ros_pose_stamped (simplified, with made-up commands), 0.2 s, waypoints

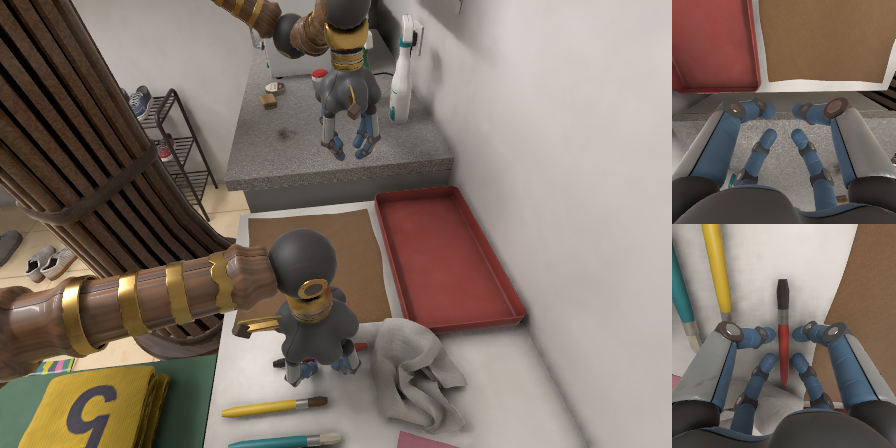R 710 -262 838, 0 0 -100, 27 96 0, 42, tips 0 -31 179, 31 0 179, 0 31 179, -31 0 179. L 637 138 1010, 0 0 -100, -36 -93 0, 39, tips 0 30 179, 29 0 179, 0 -29 178, -30 0 179. Base. Camera 834 -444 1419, -26 62 -74, 94 33 -5
right_pose: {position: {x: 0.7104, y: -0.2619, z: 0.8384}, orientation: {x: -0.135, y: -0.991, z: 0.001, w: 0.001}}
right_gripper: {position: 0.0416}
right_thumb: {thumb_x: 0.0000, thumb_y: -0.0305, thumb_z: 0.1788}
right_index: {index_x: 0.0307, index_y: -0.0001, index_z: 0.1790}
right_middle: {middle_x: 0.0001, middle_y: 0.0307, middle_z: 0.1789}
right_ring: {ring_x: -0.0307, ring_y: -0.0001, ring_z: 0.1790}
left_pose: {position: {x: 0.6369, y: 0.1378, z: 1.0104}, orientation: {x: -0.983, y: 0.181, z: 0.000, w: 0.002}}
left_gripper: {position: 0.0395}
left_thumb: {thumb_x: 0.0000, thumb_y: 0.0297, thumb_z: 0.1790}
left_index: {index_x: 0.0295, index_y: 0.0000, index_z: 0.1786}
left_middle: {middle_x: 0.0000, middle_y: -0.0293, middle_z: 0.1784}
left_ring: {ring_x: -0.0295, ring_y: 0.0000, ring_z: 0.1785}
base: {forward: 0.0000, left: 0.0000, turn_left: 0.000}

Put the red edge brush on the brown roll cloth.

right_pose: {position: {x: 0.7103, y: -0.2619, z: 0.8384}, orientation: {x: -0.135, y: -0.991, z: 0.001, w: 0.001}}
right_gripper: {position: 0.0193}
right_thumb: {thumb_x: 0.0000, thumb_y: -0.0182, thumb_z: 0.1788}
right_index: {index_x: 0.0184, index_y: -0.0001, index_z: 0.1790}
right_middle: {middle_x: 0.0001, middle_y: 0.0184, middle_z: 0.1789}
right_ring: {ring_x: -0.0184, ring_y: -0.0001, ring_z: 0.1790}
left_pose: {position: {x: 0.6369, y: 0.1377, z: 1.0104}, orientation: {x: -0.983, y: 0.182, z: 0.000, w: 0.001}}
left_gripper: {position: 0.0393}
left_thumb: {thumb_x: 0.0000, thumb_y: 0.0293, thumb_z: 0.1784}
left_index: {index_x: 0.0298, index_y: 0.0000, index_z: 0.1784}
left_middle: {middle_x: 0.0000, middle_y: -0.0297, middle_z: 0.1785}
left_ring: {ring_x: -0.0298, ring_y: 0.0000, ring_z: 0.1783}
